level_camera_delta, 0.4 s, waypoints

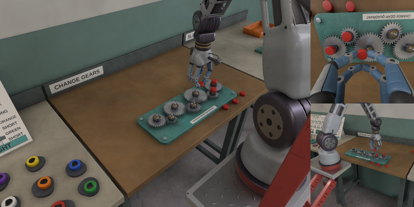R 179 524 811, 0 100 1, -75 1 -66, 20, tips 19 -17 147, 18 19 147, -18 6 143, -18 -8 143. Base. Camera 608, 0 62 78, 100 0 0

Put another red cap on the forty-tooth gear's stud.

R481510489500500501486t500508497i500486495m500499499r500502499 B500500500
